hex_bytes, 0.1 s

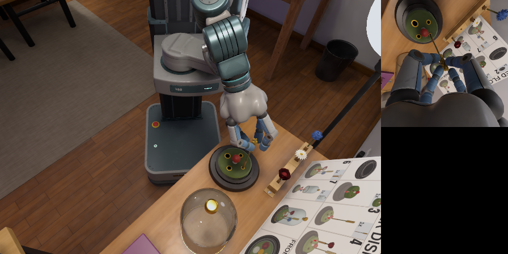R 161 515 305, 36 86 -36, 62 -50 -60, 34, tips 0 -27 157, 15 0 157, 0 26 157, -14 0 156. Base. Camera 714, 1 83 56, 100 -1 0

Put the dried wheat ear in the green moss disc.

7FF7E9831800800800C8E800800800800800800800800800800800800800800800
